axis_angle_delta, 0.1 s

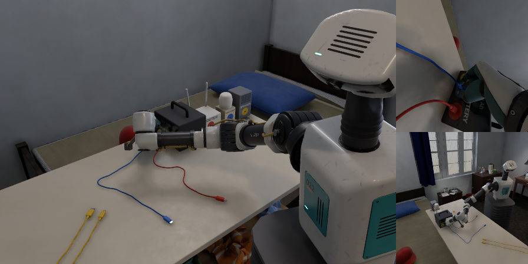R 307 -750 40, -60 -25 -76, 39 -92 0, 3, tips 16 34 124, 16 60 125, 6 45 63, -10 43 56, -22 42 51. Base. Camera 448 442 767, -21 -84 -51, -97 25 -1

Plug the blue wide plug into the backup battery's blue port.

position: -0.2 -0.1 0.0; rotation: -0.25 0.88 -0.40 0.2; gripper: 0.0; thumb: 0.2 2.9 -1.3; index: 0.6 -2.9 -1.4; middle: 0.0 0.0 0.0; ring: 0.0 0.0 0.0; little: 0.0 0.0 0.0
base: 0.0 0.0 0.0
